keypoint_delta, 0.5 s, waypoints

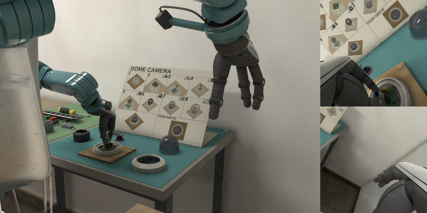R 130 118 508, 0 100 0, 71 0 70, 96, tips 15 -12 123, 21 106 124, 4 106 125. L -177 340 963, 0 100 0, -34 0 -94, 2, tips 15 -34 124, 16 -60 125, 6 -44 70. Base. Camera 392, 0 23 97, 100 -1 0

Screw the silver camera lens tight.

R500500500 L500500500491500517509500485t501489496i502510497m500500495 B500500500
